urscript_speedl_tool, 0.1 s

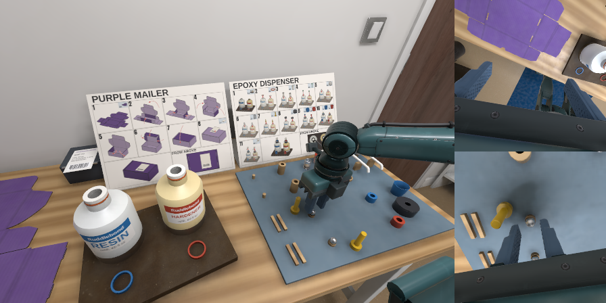R 232 437 350, 0 100 0, 93 0 38, 31. L -542 65 133, 0 100 0, 88 0 47, 110. Base. Head -19 36. Camera 488, 0 59 80, 100 0 0

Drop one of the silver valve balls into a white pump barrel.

speedl(in_tool([0.000, 0.002, 0.047, 0.00, -0.01, 0.05]), a=5) # right
rq_move(184) # right
speedl(in_tool([0.000, 0.000, 0.000, 0.00, 0.00, 0.00]), a=5) # left
rq_move(0) # left
set_base([0.000, 0.000, 0.00])
set_head([0.00, 0.00])
